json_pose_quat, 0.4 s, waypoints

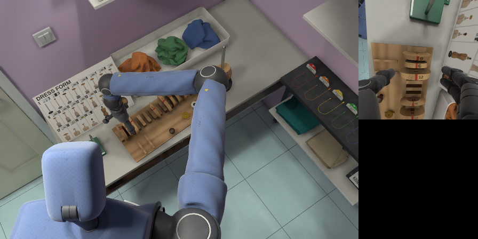R 657 201 127, 11 3 -99, 67 73 10, 112, tips 0 -68 177, 15 66 178, -15 67 178. Base. Camera -58 -271 1668, 44 12 -89, 16 -99 -5
{"arm": {"position": [0.657, 0.201, 0.127], "rotation": [0.048, 0.363, 0.930, 0.036], "gripper": 0.112, "thumb": [0.000, -0.068, 0.177], "index": [0.015, 0.066, 0.178], "middle": [-0.015, 0.067, 0.178]}, "base": [0.000, 0.000, 0.000]}

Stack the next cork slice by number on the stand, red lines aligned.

{"arm": {"position": [0.655, 0.200, 0.115], "rotation": [0.040, 0.363, 0.931, 0.022], "gripper": 0.108, "thumb": [0.000, -0.065, 0.176], "index": [0.015, 0.063, 0.178], "middle": [-0.015, 0.063, 0.178]}}
